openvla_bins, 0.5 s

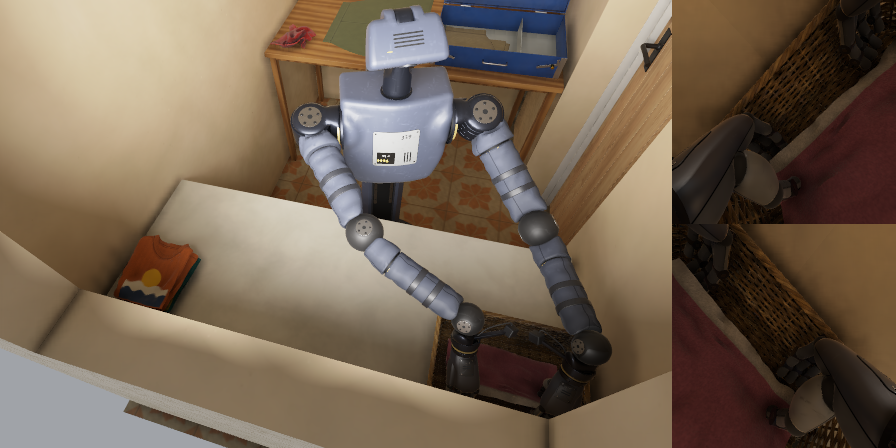R 322 405 1006, 6 52 85, -3 85 -52, 38, tips 14 18 124, 21 71 125, 4 70 125, -12 71 122, -27 73 109. L 500 441 971, 8 52 85, 48 -77 42, 33, tips 15 -23 124, 21 -71 125, 4 -71 125, -13 -71 121, -28 -73 109. Base. Camera 1110, -6 -56 -82

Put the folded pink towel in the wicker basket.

128 124 122 128 128 128 91 128 133 129 128 129 128 128 129 128 128 129 128 128 129 128 128 124 122 127 127 128 91 128 129 128 128 128 128 128 127 128 128 127 128 128 127 128 128 128 128
